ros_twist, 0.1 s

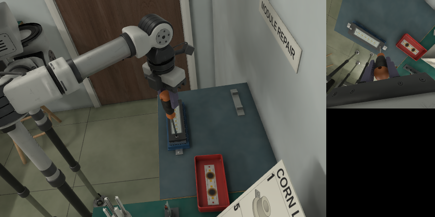R 546 -322 211, 0 1 -100, 37 -93 -1, 31. Camera 358 -880 759, 20 69 -70, 89 -43 -16

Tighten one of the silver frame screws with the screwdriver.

twist: {linear: {x: 0.003, y: 0.005, z: 0.000}, angular: {x: -0.01, y: 0.01, z: -2.16}}
gripper: {position: 0.022}
